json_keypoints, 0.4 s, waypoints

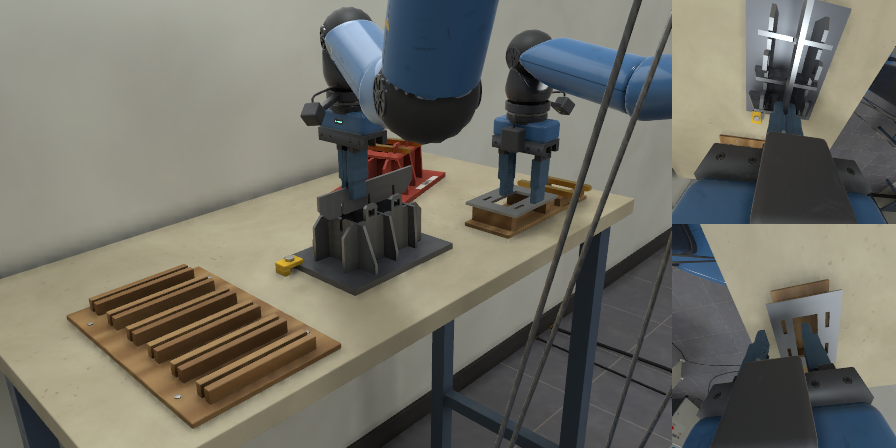R 360 -293 68, 0 0 -100, 100 0 0, 48. L 471 -12 120, 0 0 -100, -100 0 0, 5. Base. Camera -211 631 438, 70 -62 -37, -68 -74 -4
{"right": {"points": [359.3, -292.8, 188.2, 325.5, -292.8, 68.2, 393.6, -292.7, 68.3]}, "left": {"points": [470.9, -12.2, 240.0, 458.4, -12.2, 120.1, 483.0, -12.2, 120.0]}, "base": [0.0, 0.0, 0.000]}

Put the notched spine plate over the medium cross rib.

{"right": {"points": [359.3, -293.1, 188.1, 325.5, -293.2, 68.1, 393.6, -293.0, 68.2]}, "left": {"points": [471.6, -12.7, 231.8, 461.3, -13.0, 111.8, 481.4, -13.0, 111.8]}, "base": [0.1, 0.0, 0.000]}
